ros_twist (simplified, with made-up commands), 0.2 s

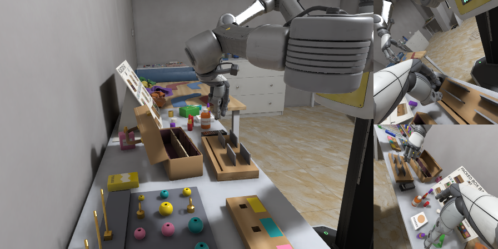R 423 -393 204, 0 0 -100, 82 57 0, 104, tips 9 -10 133, 25 112 135, 7 113 135, -11 113 131. L 487 -46 128, 1 -9 -100, 55 83 -7, 16, tips 16 -34 135, 25 -67 135, 7 -67 135, -11 -44 71. Base. Camera 698 730 354, -13 -94 -31, -99 15 -3

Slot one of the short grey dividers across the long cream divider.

right_twist: {linear: {x: 0.000, y: 0.000, z: 0.000}, angular: {x: 0.00, y: 0.00, z: 0.00}}
right_gripper: {position: 0.104}
right_thumb: {thumb_x: 0.000, thumb_y: 0.000, thumb_z: 0.000}
right_index: {index_x: 0.000, index_y: 0.000, index_z: 0.000}
right_middle: {middle_x: 0.000, middle_y: 0.000, middle_z: 0.000}
right_ring: {ring_x: 0.000, ring_y: 0.000, ring_z: 0.000}
left_twist: {linear: {x: -0.059, y: -0.014, z: -0.017}, angular: {x: 0.00, y: -0.08, z: -0.92}}
left_gripper: {position: 0.016}
left_thumb: {thumb_x: 0.000, thumb_y: 0.000, thumb_z: 0.000}
left_index: {index_x: 0.000, index_y: 0.000, index_z: 0.000}
left_middle: {middle_x: 0.000, middle_y: 0.000, middle_z: 0.000}
left_ring: {ring_x: 0.000, ring_y: 0.000, ring_z: 0.000}
cmd_vel: {linear: {x: 0.000, y: 0.000}, angular: {z: 0.00}}
